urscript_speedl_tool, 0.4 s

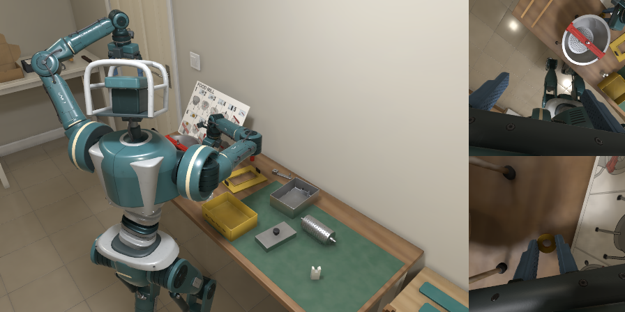R -128 989 1503, -23 97 11, 42 0 91, 26. L -421 536 1400, 0 100 0, 93 0 -37, 110. Base. Camera 1020, 0 55 83, 100 0 0

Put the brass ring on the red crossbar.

speedl(in_tool([0.058, 0.001, -0.218, 0.00, 0.00, 0.00]), a=5) # right
rq_move(255) # right
speedl(in_tool([0.000, 0.000, 0.000, 0.00, 0.00, 0.00]), a=5) # left
rq_move(0) # left
set_base([0.000, 0.000, 0.000])
